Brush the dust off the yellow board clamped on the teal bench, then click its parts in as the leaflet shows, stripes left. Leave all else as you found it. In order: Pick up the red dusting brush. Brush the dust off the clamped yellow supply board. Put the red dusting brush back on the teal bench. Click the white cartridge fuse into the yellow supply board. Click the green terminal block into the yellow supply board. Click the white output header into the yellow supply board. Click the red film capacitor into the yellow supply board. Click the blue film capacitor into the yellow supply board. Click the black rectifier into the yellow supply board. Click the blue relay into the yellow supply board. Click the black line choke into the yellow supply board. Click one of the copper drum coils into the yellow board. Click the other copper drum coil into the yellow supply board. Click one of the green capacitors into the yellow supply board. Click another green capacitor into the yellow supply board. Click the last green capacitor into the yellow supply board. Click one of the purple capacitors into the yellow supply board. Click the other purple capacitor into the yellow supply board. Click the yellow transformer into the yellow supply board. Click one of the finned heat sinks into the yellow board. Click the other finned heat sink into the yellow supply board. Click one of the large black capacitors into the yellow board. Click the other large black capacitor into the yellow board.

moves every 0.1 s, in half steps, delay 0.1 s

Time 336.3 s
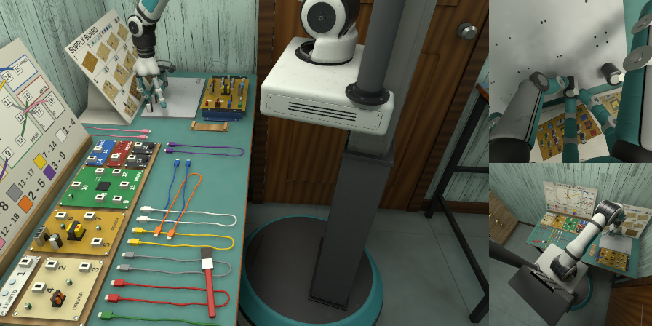C539 R417660547500600500402500478019t500482647i609464633m510514648r490514647l389464631e481526512

Rt500517489i499500500m490487490r509487491l503501502
Rt500523485i497501503m487482486r512483487l506502505
R503486501t500522486i496501503m488483487r512484488l506502505
R503468501t500521486i496501503l506502505
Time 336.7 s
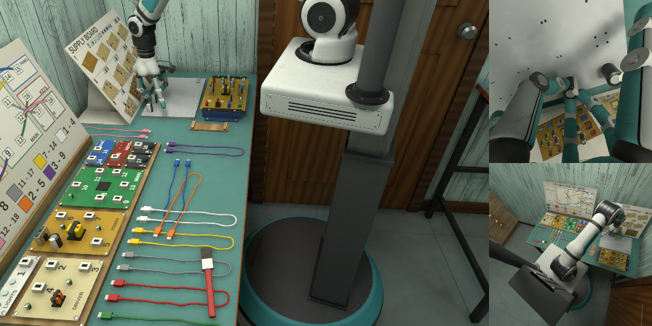C539 R417659547500600499402500478016t500484646i605466636m509513646r491513646l394465635e481525512

R513458499i496501503l506502505
R532458499i495502503l506502504
R564468498i497501502l505502504
R601482497i498501502
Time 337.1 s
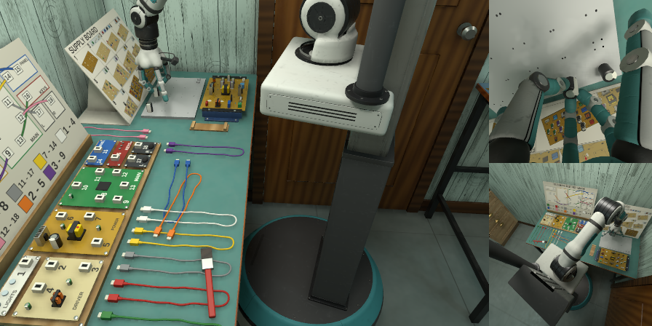C539 R424651547500600500402500478016t500484646i599468640m509513646r491513646l400468640e486516511

R626492496502502499500i496501502l503501502
R636496497i498501501l500500499
R635498495t500520487i501500499l499499499
R628502495l501500501
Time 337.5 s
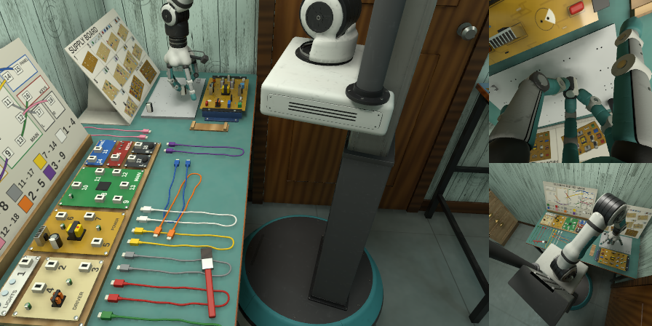C539 R452650546500600501402500479016t500484646i594470644m509513646r491513646l402468641e499503512

R603508496499502498500l505501503
R569516498l502501501
R539516500
Rl500501500
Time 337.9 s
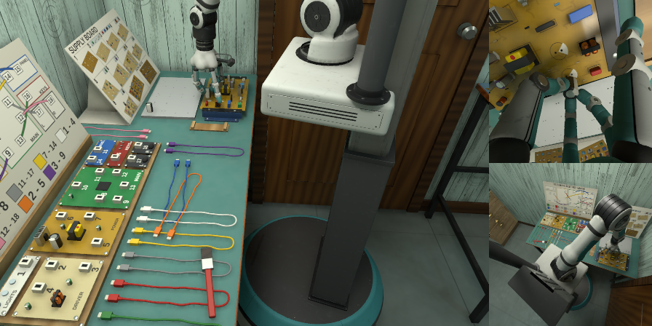C539 R468653546500600500402500480016t500484646i595469643m510513646r491513646l404469642e504500514

Rl502501501
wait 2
Rl503500501
hold
Rl503501501
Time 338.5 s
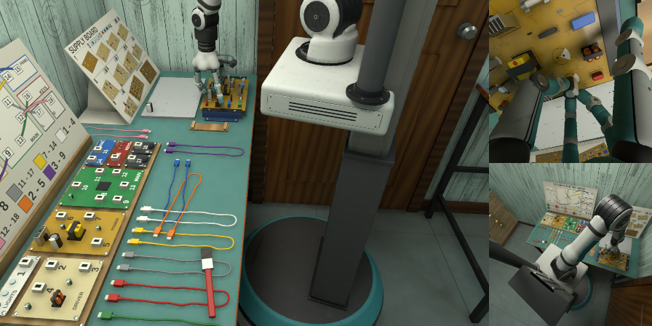C539 R469653546500600500402500480016t500484646i595469643m510513646r491513646l409470644e504500514

Rl503501501
R502500499499504503500
R502502499498510504500
R503502501498510504500
R503502501
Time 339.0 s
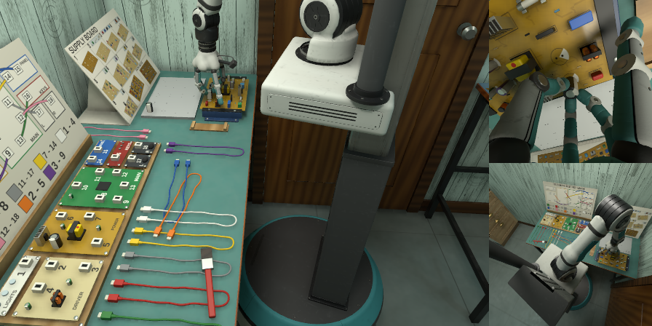C539 R469654546499600499401499485016t500484646i595469643m510513646r491513646l411471645e505501515

R502504499
R502504499
R502502499
R502500499
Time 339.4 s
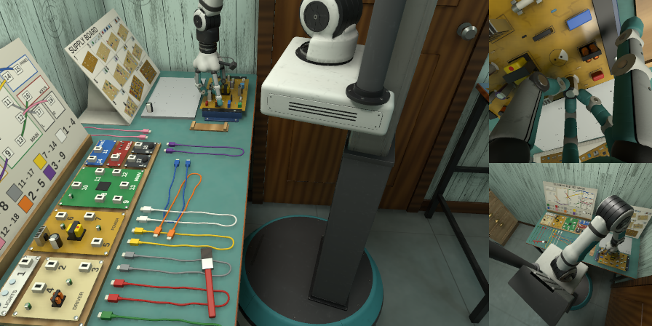C539 R469655546498600499401498485016t500484646i595469643m510513646r491513646l411471645e504501515

hold
hold
R502506499
R502510499
R502514499
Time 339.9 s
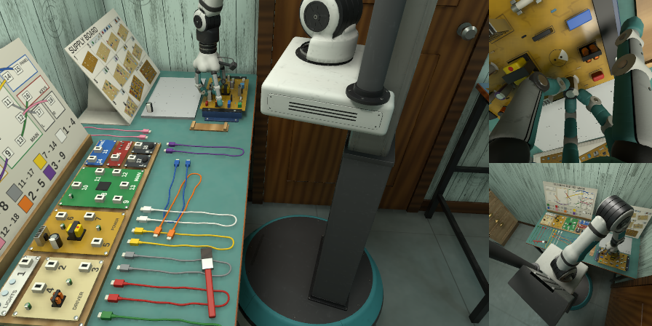C539 R469655546498600499401498485016t500484645i595469643m509513646r491513646l411471645e504502516

R502516499
hold
hold
R502506499
R502500499
